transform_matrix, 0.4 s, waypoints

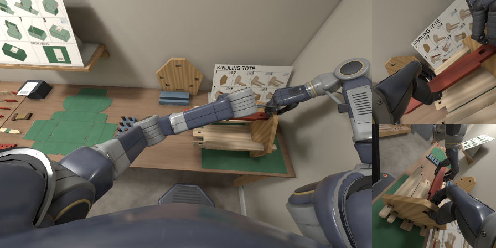R 446 -343 1128, 0 3 -100, 4 100 3, 12, tips 15 32 124, 25 59 125, 7 60 125, -10 42 56, -22 42 51. L 450 -158 1107, 0 -1 -100, -100 6 0, 36, tips 16 -19 124, 21 -70 125, 4 -70 125, -12 -69 122, -27 -65 110. Base. Head 4 60. Camera 99 3 1604, 50 3 -87, 6 -100 0
right matrix: -0.999 0.041 0.002 0.446 0.041 0.999 0.034 -0.343 -0.001 0.034 -0.999 1.128; gripper: 0.012; thumb: 0.015 0.032 0.124; index: 0.025 0.059 0.125; middle: 0.007 0.060 0.125; ring: -0.010 0.042 0.056; little: -0.022 0.042 0.051
left matrix: -0.061 -0.998 -0.001 0.450 -0.998 0.061 -0.014 -0.158 0.014 0.000 -1.000 1.107; gripper: 0.036; thumb: 0.016 -0.019 0.124; index: 0.021 -0.070 0.125; middle: 0.004 -0.070 0.125; ring: -0.012 -0.069 0.122; little: -0.027 -0.065 0.110
base: 0.000 0.000 0.000
head: 0.061 1.048

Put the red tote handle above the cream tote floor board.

right matrix: -0.999 0.042 -0.003 0.446 0.041 0.999 0.030 -0.345 0.005 0.030 -1.000 1.121; gripper: 0.000; thumb: 0.019 0.063 0.111; index: 0.021 0.043 0.118; middle: 0.005 0.045 0.117; ring: -0.010 0.043 0.056; little: -0.021 0.041 0.052
left matrix: -0.062 -0.998 -0.002 0.451 -0.998 0.062 -0.014 -0.170 0.014 0.001 -1.000 1.107; gripper: 0.021; thumb: 0.016 -0.052 0.114; index: 0.020 -0.057 0.122; middle: 0.004 -0.059 0.122; ring: -0.013 -0.064 0.120
head: 0.058 1.047
